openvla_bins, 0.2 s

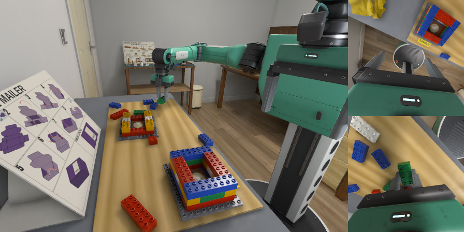R -59 -91 904, -1 89 45, 90 20 -39, 30. L 226 1 319, -2 91 42, -51 -37 77, 110. Base. Camera 389, 3 -91 -42

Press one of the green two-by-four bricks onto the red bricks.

114 131 113 129 154 140 0 128 128 128 128 128 128 255 128 128 128
